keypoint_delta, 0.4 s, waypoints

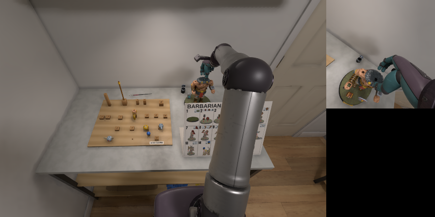R 245 518 718, 1 100 1, -4 -1 100, 40, tips 15 19 124, 23 74 125, 6 75 125, -10 40 66, -21 40 58. Base. Camera 759, 0 75 66, 100 0 0

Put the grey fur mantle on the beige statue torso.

R500485500500500505501500496t500500500i500500500m500500500r500500500l500499501
